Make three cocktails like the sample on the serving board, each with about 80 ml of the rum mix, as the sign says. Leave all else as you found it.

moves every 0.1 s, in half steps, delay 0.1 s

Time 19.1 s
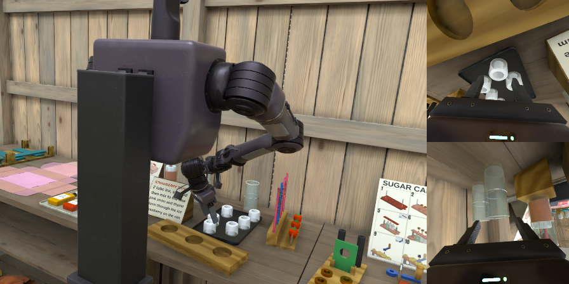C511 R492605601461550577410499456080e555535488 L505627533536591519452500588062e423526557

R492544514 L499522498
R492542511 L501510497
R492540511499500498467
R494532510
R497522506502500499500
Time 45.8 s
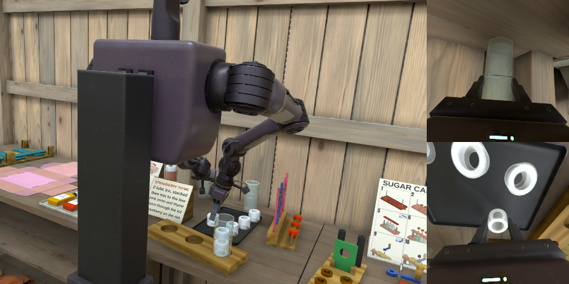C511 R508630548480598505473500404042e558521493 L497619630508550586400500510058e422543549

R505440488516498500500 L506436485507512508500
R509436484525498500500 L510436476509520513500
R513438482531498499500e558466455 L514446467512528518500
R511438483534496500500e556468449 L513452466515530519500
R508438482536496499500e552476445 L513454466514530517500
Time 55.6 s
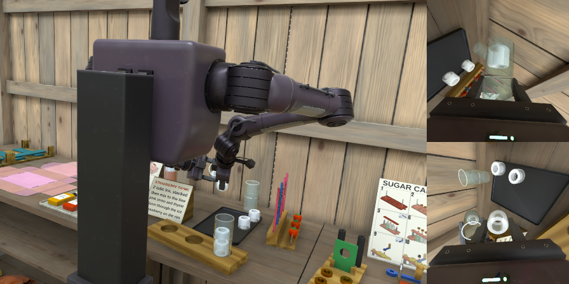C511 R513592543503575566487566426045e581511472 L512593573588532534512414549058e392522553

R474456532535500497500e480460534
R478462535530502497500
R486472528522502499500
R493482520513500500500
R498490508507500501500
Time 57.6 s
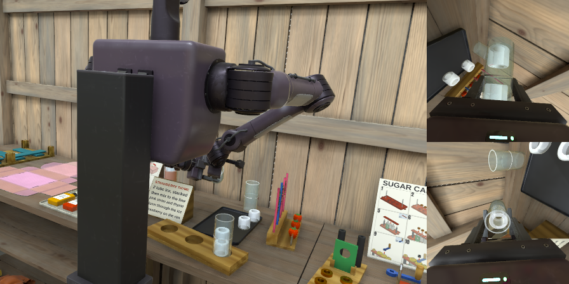C511 R507586562505550586489586450061e571503486 L511593573588532534512414549058e392522553

hold
hold
R500490484 L488496495498504501500
R501484468 L472496490493508504500
R505482450496498500500 L449490482488512507500
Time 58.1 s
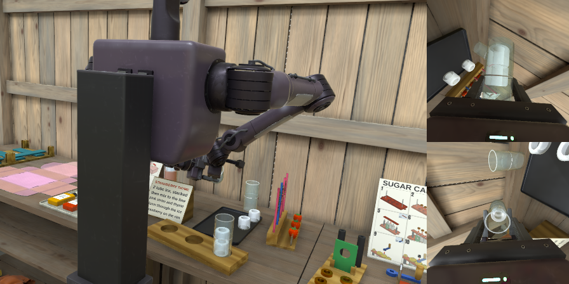C511 R507585561505551586489586450061e571503485 L510593573589532533513414550058e391522553

R509486441487496498500 L430484472481516508500
R518510458478492496500e537512455 L425470459478520510500e419458460
R532538483468488495500 L427460449476522511500e418458449
R538552495465486494500 L434450440474522512500
R538552495465488494500 L441448434474522512500
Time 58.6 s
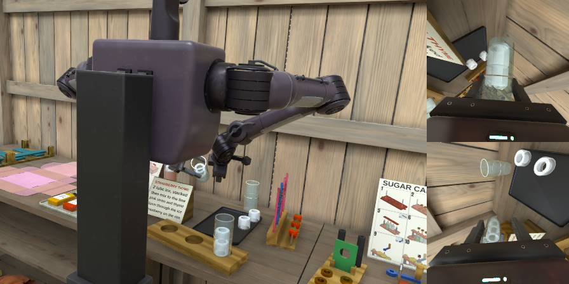C511 R511587550501564577495577436061e579503476 L493587565589544512528426561058e372511543

R539550492465488494500 L454454427474522512500
R538550491465488494500 L465466423474522514500
R537548493466486496500e489490517 L476482422474522514500
R537546493464486497500e485492522 L486496424473522513500
R536546492465488494500 L497508422473520513500
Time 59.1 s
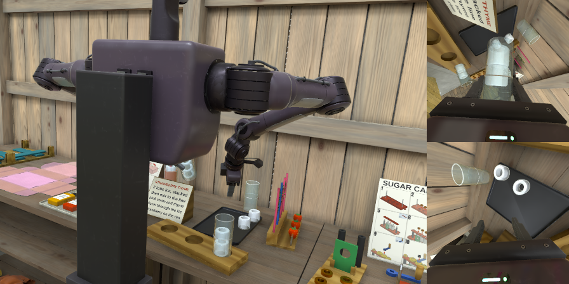C511 R522602549497586551508551414061e579503477 L480578546582554482549448570058e360505532

R536548492465488494500 L503518421474520514500
R536548492465486494500 L509528420474518514500
R537546489465486494500 L514536422474518514500
R534540491469488494500 L518544420474518514500
R530532493475490495500 L522550420475516516500
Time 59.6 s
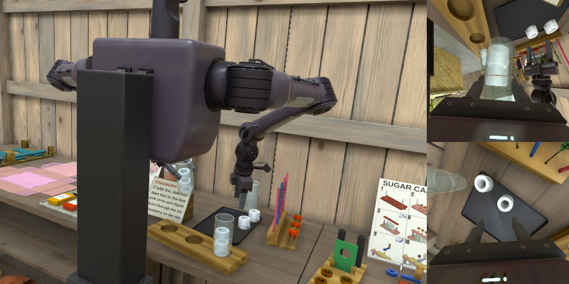C511 R532615547498598518521519404061e571505485 L482584525569555453567474569058e369506541

R523526492478492498500 L530556420476514515500
R519520492483494498500 L533562427481512510500e587546544
L535566438486508508500e584546534
R503500496 L532562453492504507500
L523546467
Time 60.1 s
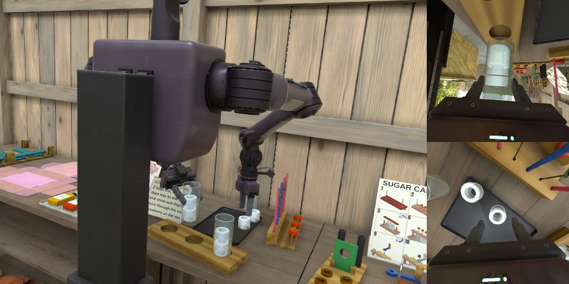C511 R538622546499600500528500404061e564509491 L490601505555550434578497563058e391517554

L515530481498500501500
L507512492
hold
hold
hold
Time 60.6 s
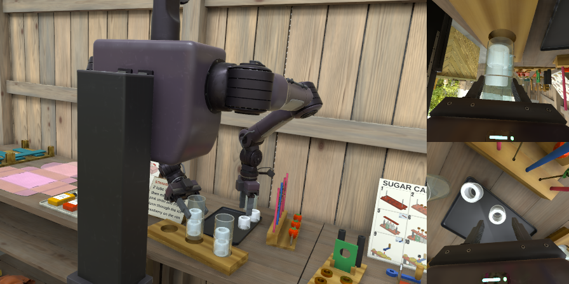C511 R538622546500600501528501404061e564509491 L494609500554550432578500562058e398523555

L501498497
hold
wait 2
L502506499
L504514498501500502500
L504516498
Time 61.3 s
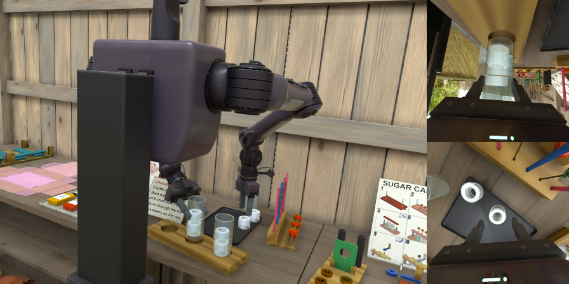C511 R538622546500600501528501404061e564509491 L494610500554550432578500562058e398523555

L502516499
L499518498
L498518496
L501516497
L502514499
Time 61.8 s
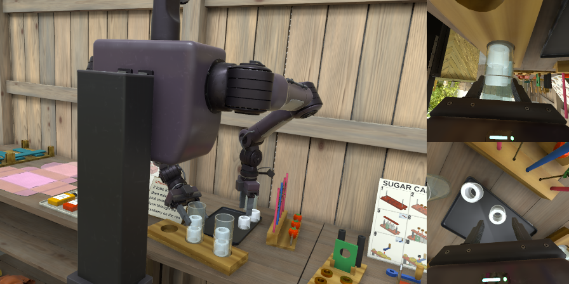C511 R538622547500600501528501404061e564509491 L494615500554550432578500562058e401526555

hold
L498500496
hold
hold
L499502498501502502520
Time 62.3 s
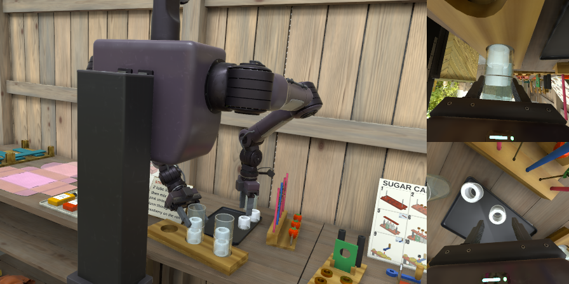C511 R538622547500600501528501404061e564509491 L494617500554550433578500563058e401527554

hold
hold
hold
hold
L501498497
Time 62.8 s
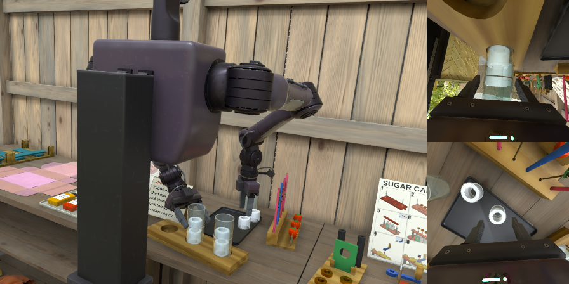C511 R538622546500600501528501404061e564509491 L494617500553551432579500562078e402527555

hold
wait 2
L492492507
L483484518
L470470537
L461458553500498500500
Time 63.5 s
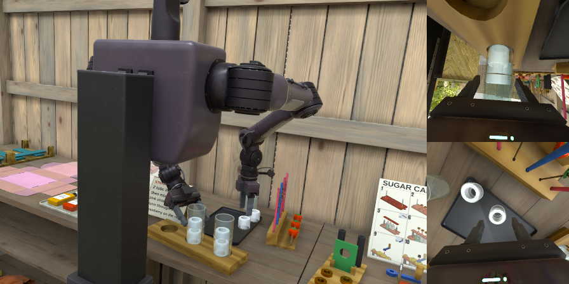C511 R538622546499600501528501404061e564509491 L493615503553551432579500562078e400526555

L470452571502490504500e455450497
L483452582505482509500
L498452590506476511500
L510452590507472508500
L523456592507470508500
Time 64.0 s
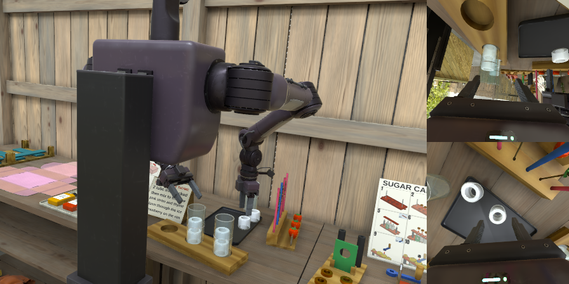C511 R538622547500600501528501404061e564509491 L486603523559556441570502572078e387513553

L532460592506468506500
L546464589505468504500e511488508
L559470584503468501500e526494515
Re491496509 L571476580502468499500
L573480576502468499500
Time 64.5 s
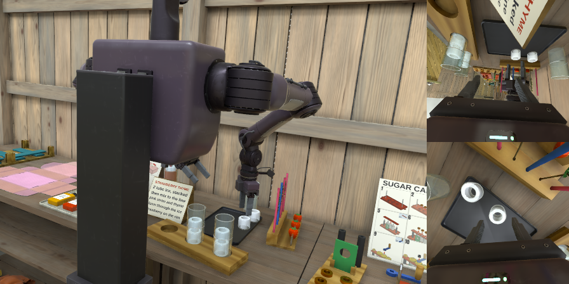C511 R538622547500600501528501404061e564509491 L497592549571561463545501589078e385509552

L574482574501470497500
L576486573502472495500
L577494570501472493500
L579502566501474493500
L582514563501474493500e575532512
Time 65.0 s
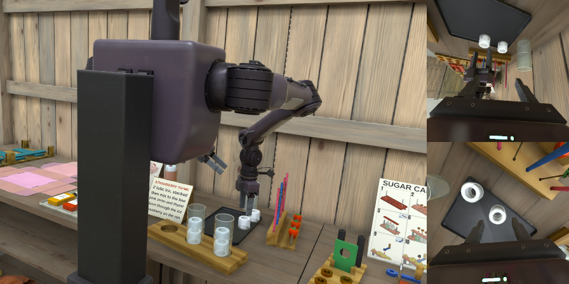C511 R538622547500600501528501404061e564507492 L518589571580558485518500598078e397514557

L583524557501474490500e579538507
L578534547501476490500
L567538536501480493500
L547530524502486495500
L527518513500490496500
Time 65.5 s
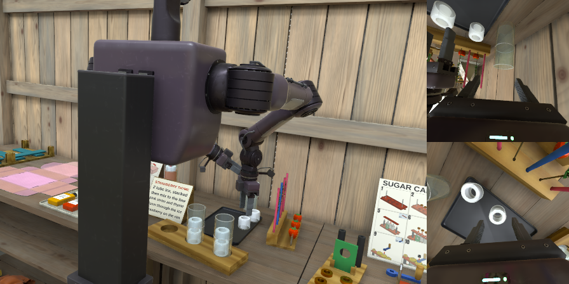C511 R538622547499600501528501404061e564508491 L539596586586552503496500600078e416525558

L511508503
L502502499
hold
hold
hold
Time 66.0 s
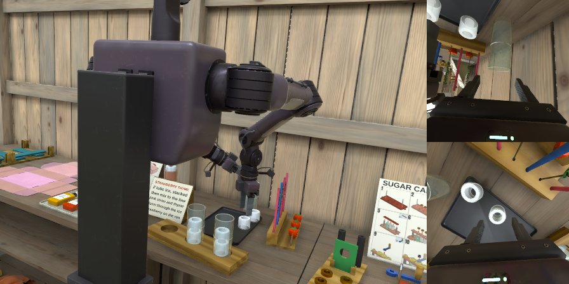C511 R538622547500600501528501404061e564507491 L543599589586550507492501600078e421528557

hold
R501508497 L504508498
R502518499499500498500 L508518498
R503530501 L513532500503500501500
R504536500500498500471 L520544503
R503534496 L520548498
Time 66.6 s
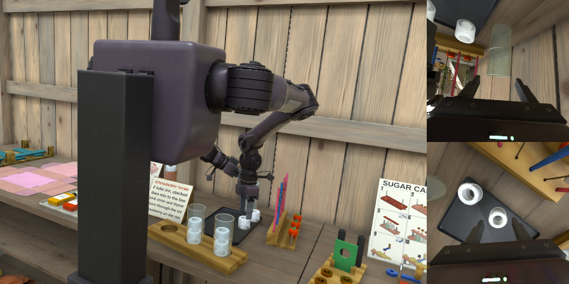C511 R538627547500600500528500404061e562510492 L546605589586550507492500600078e424531555

R501524497 L518544499
L515540499
L514538497500500500469
L512532498
R501500497 L508524498
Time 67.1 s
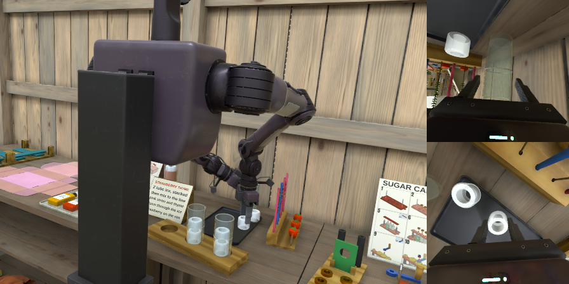C511 R539632547500600500529500404042e561514493 L551617589586550507492500600078e435539550

L504510500
hold
hold
L496498497
hold
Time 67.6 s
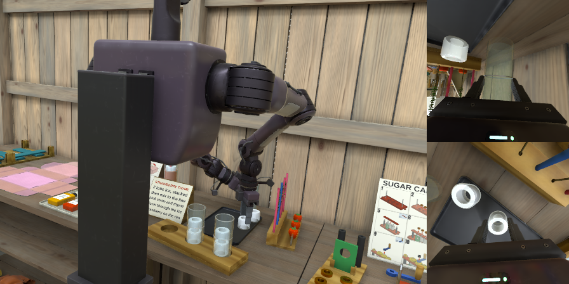C511 R539632547500600500529500404042e561514493 L552620590586550507492500600058e439541547

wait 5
L495498496
hold
hold
hold
R499486498 L498484496
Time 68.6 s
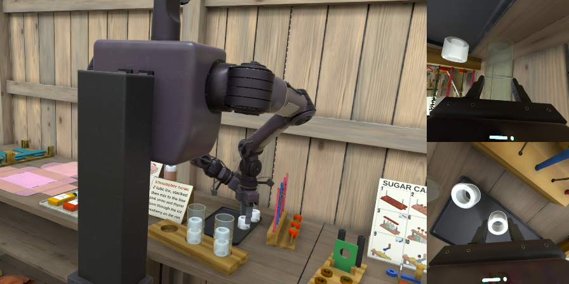C511 R539632547500600500529500404042e561514493 L552620590586550507492500600058e439541548

R496470497 L496468497e492478514
R492448498506500503500 L486452499505500502500
R483436498513500507500 L470446496512500505500
R473432496520500512500 L447454495520498512500
R464436497527498517500 L427466496527498517500
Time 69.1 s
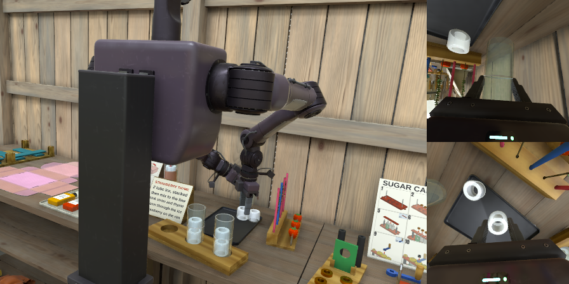C511 R536620547496600507529508405042e566508490 L547610590584553511491493599058e431534553

R462440500529498521500e551478447 L417474495530496518500
R463446504529498521500e541486450 L420474495530496518500e441456514
R464454506529498521500 L423476496531496520500
R465460507529498521500 L426478494531496520500
R470464507530500522500 L433486486530494518500
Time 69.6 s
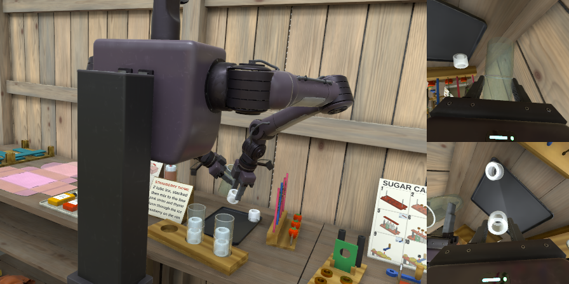C511 R526606548478592534526539412042e580503475 L525603589573561531491463593058e411521558

R473466510529500523500 L439492481530494518500
R477470508529500523500 L447498474532494517500
R480472509529500523500 L453502468532492517500e496496500
R479474511529500523500 L460506465532492517500
R477476512528500521500 L468508463531494515500
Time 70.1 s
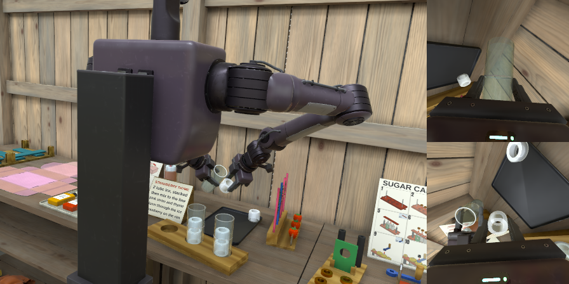C511 R519597551460572556515566426042e587508461 L509602582560560554494436577058e402518557

R476478511526500522500e503526485 L474510460531494515500e530524500
R476480511523500522500 L477510462528492514500e536530499
R482486510517500514500 L485508472521494509500e533528498
R488492504509500509500 L492504481514496504500e527518499
R494496501505500504500
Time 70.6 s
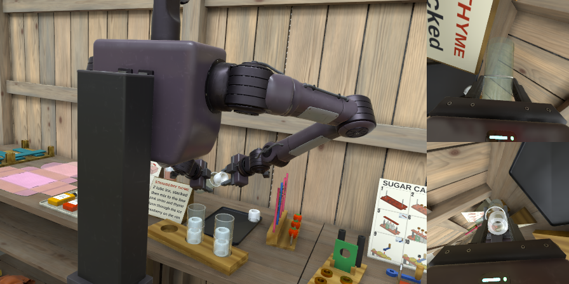C511 R514592555449552569502581441042e588515456 L504605574549551570499420559058e409523557

R497498499 L498498496503500501500
hold
hold
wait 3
R497498499 L499498498
hold
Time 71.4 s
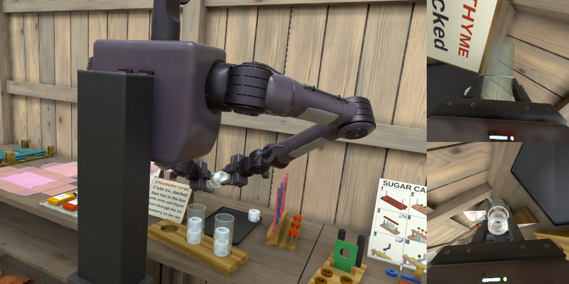C511 R513592555449551569501581442042e588516456 L503605573549550571500418558058e411524557

L499498498
hold
hold
R493506504501500502500
R488514511
R483518518503502501500
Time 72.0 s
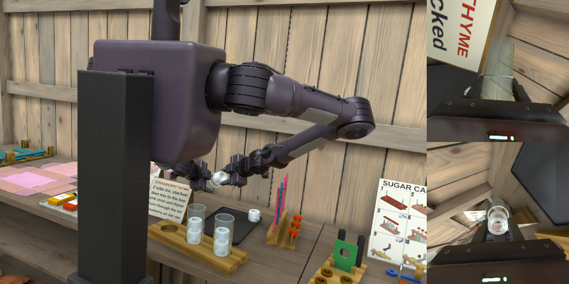C511 R513593555449550570501581442042e588516457 L504605573549550571500418558058e411524557

R479518525
R480514522500500500500
R485510515500500500520
R492504507
hold
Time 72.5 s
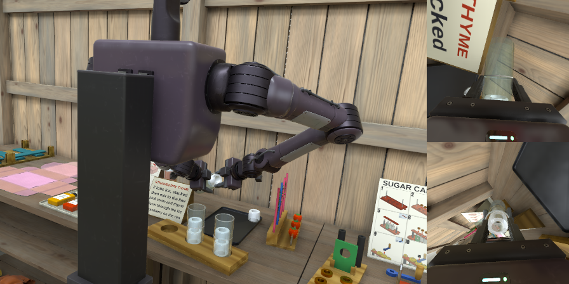C511 R508598562449549570500582442042e584521463 L503605573549550571500418558058e411524557

R501498497
hold
hold
hold
hold
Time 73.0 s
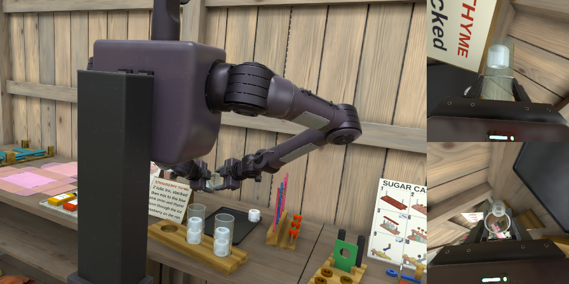C511 R508598562449549570500582443062e584521464 L504605573549550571500418558058e411524557

R507492487
R518484474
R532474462496498497500
R543474458493496492500
R545494478485494485500e511456492
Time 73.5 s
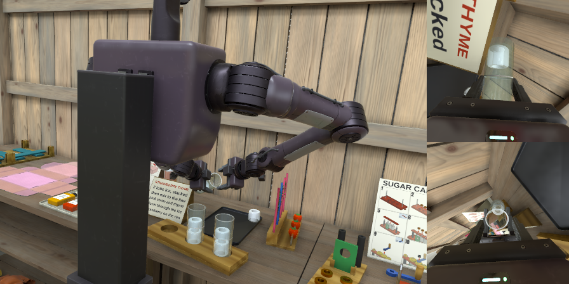C511 R512595557449551570501581442062e587518458 L503605573549550571500419558058e411524557

R540518503478490480500e495458532
R535530518475490475500
R529534516472490474500
R529532512472490474500
R532532508474492473500
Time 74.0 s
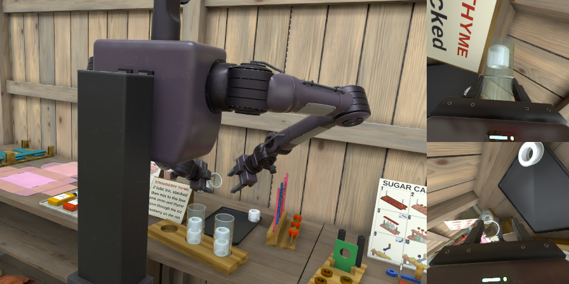C511 R523599557456572553520566428062e586508464 L504605573549551571500419558058e411524557

R534532504474492473500
R537532505474490473500
R541532508474490473500
R543534508474492473500
R547536511474492473500
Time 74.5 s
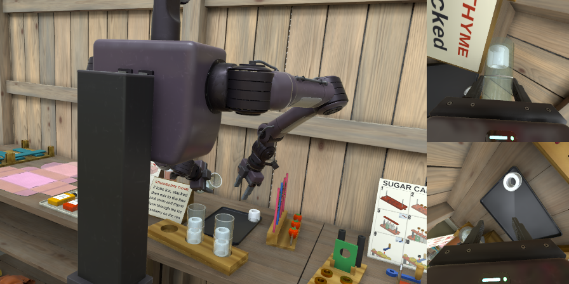C511 R533609560473592529541538417062e576503480 L504605573549550571500418558058e411524557

R548538513474492473500e426522565
R548538513475492475500e419538564
R548536513478492476500e413552554
R537526510485496481500e426550540
R521516505492498489500e444538526
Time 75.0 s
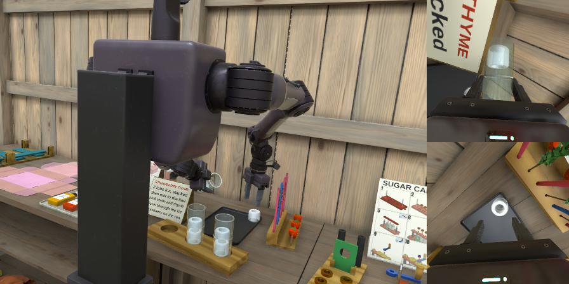C511 R547620564495600504553506415062e557510496 L503605573549550571500419558058e411524557

R512506501
R505500497499500498500
hold
hold
hold
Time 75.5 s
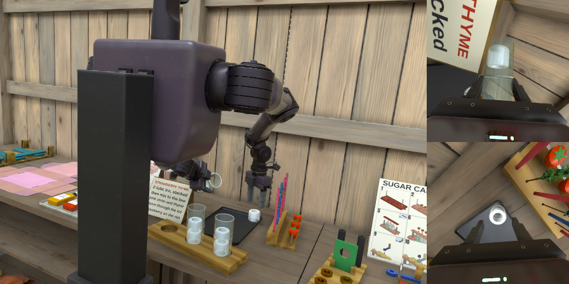C511 R550622565500600500554500416062e550514499 L503605573549550571500418558058e411524557

hold
hold
R499496494
R501496493
hold
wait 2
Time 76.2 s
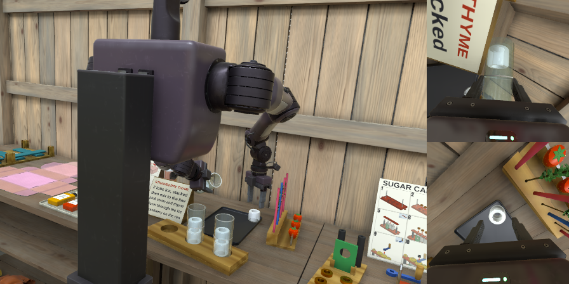C511 R550622565500600500554500416062e550514499 L503605573549550571500419558058e411524557

R502508495
R502518495
R500530496e473540501
R501538497502498499471
R502534495
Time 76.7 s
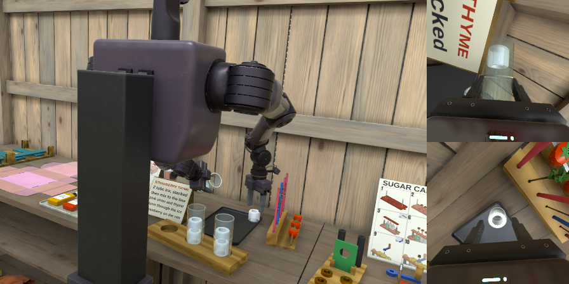C511 R550627565500600500554500416062e548518499 L503605573549551571500419558058e411524557

R502522495
hold
R499500494
hold
hold
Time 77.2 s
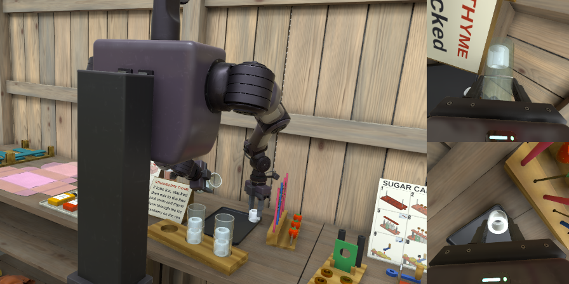C511 R551632565500600500554500416042e544523499 L503605573549550571500419558058e411524557

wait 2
R499484494
R498468492501502502500
R489450488506504506500
R474438482511504512500
R457432475517506518500
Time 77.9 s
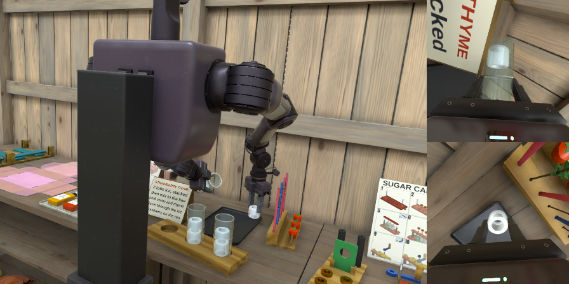C511 R549626564499600502553502415042e552517498 L503605574549550571500419558058e411524557

R444434471521508525500
R442434472524510528500
R444434476524510528500
R449438478523508526500
R455442479523508526500
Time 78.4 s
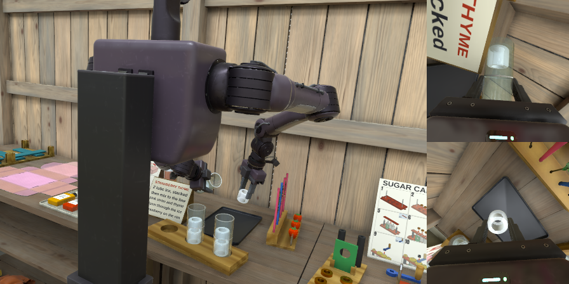C511 R536608558479595523543530415042e576509479 L504605573549550571500418558058e411524557

R459450483526510527500
R464458488526510527500
R466466491525508525500
R467474493525508525500e517518452
R466482496527508524500e511526458
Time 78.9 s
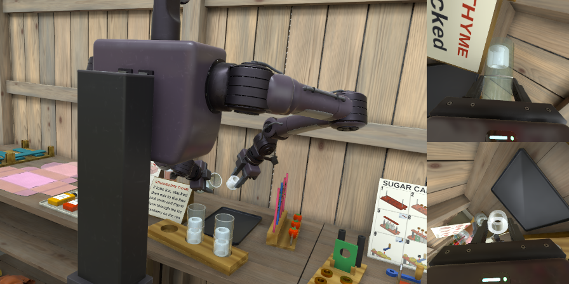C511 R525595555460579547524558422042e587513461 L504605573549550571500418558058e411524557

R464486497527508524500
R464492497526508522500
R465494498524508519500
R474498498518506513500
R483500498512504509500
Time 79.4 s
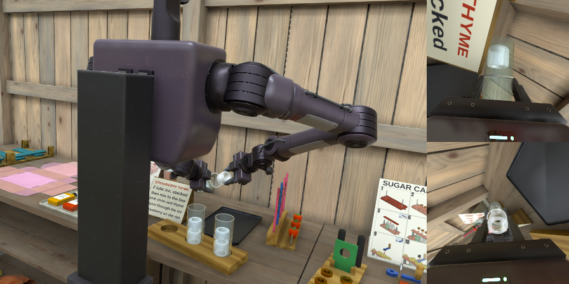C511 R516592554450556566504578438042e589522450 L504605573549550571500418558058e411524557

R490500499
hold
hold
hold
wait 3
R496500500
